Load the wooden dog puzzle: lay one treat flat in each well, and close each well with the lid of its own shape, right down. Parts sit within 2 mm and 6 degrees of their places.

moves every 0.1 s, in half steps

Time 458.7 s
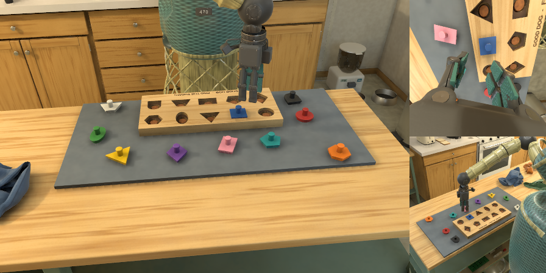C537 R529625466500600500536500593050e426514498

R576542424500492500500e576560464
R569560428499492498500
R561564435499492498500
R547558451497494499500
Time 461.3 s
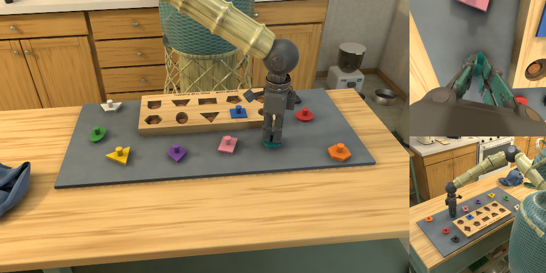C537 R541648448500600500529500596014e442535488

R496460512500496500500
R484438535500486500500e467458515
R472428559500476500500e450450521
R462434576500470500500e441446526
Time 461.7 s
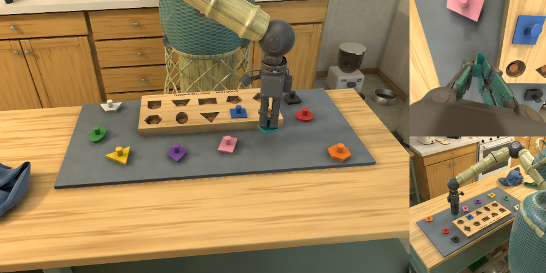C537 R538637455500600500519500598014e436527492

R458450586500470500500e441452526
R458464593501470502500e440460524
R455476597503470501500e444468524
R452488599503468501500e446476523
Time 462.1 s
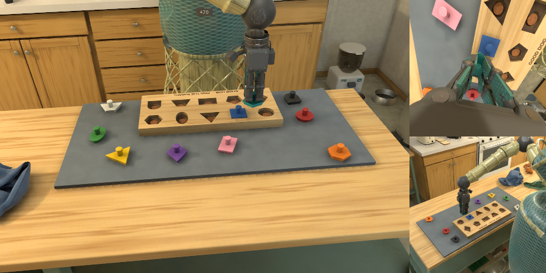C537 R529629474500600499497501600014e423517497

R452502599503468501500e450484518
R456526594503470501500e463498508
R462544581501472502500e475508501
R476550554501478502500e493518492
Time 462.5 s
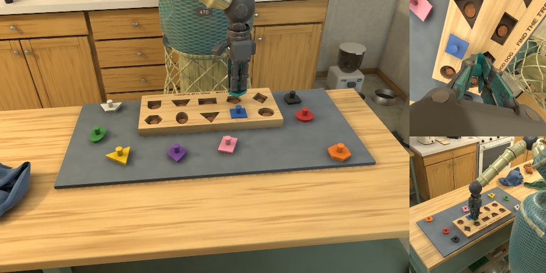C537 R519633494500600499475501597014e415516500

R489542525501486502500
R497524507502494499500
hold
R500500500500500500500
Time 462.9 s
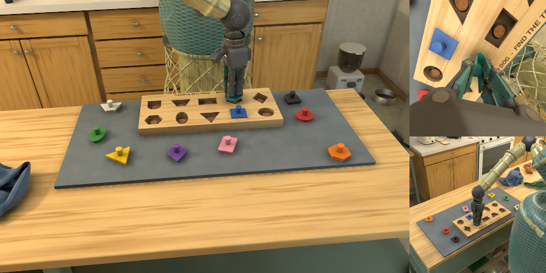C537 R518639497500600500468500595014e415518498

hold
hold
R504502502500506500500
R507504503500514500500
